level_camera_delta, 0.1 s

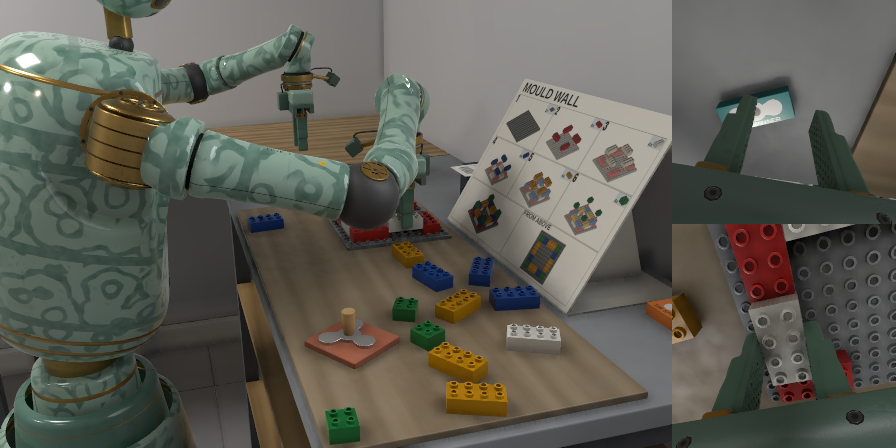R 106 411 1158, 1 100 0, -23 0 97, 30. L -90 348 1498, 1 100 -1, 22 -1 -97, 41. Base. Camera 459, -1 34 94, 100 3 0

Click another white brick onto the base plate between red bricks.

R500507499500500500471 L500500500 B500500500
